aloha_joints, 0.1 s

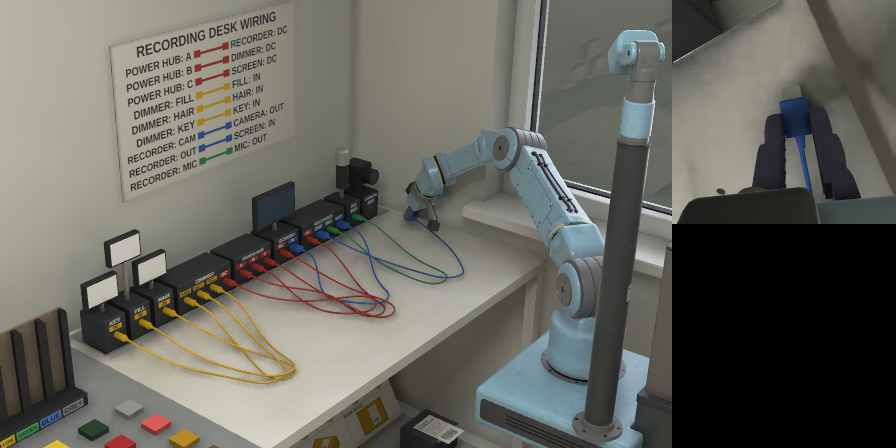R joints 39 65 20 61 -25 27 -12, 743 -364 28, 54 -15 -83, -27 -96 0, 19. Torso joints 522. Base. Camera -686 1741 1155, 57 -71 -41, -78 -62 1
[0.679, 1.132, 0.348, 1.067, -0.437, 0.474, -0.212, 0.26, 0.522, 0.000, 0.000, 0.000]

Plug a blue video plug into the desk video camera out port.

[0.687, 1.142, 0.436, 1.026, -0.500, 0.548, -0.292, 0.00, 0.522, 0.000, 0.000, 0.000]
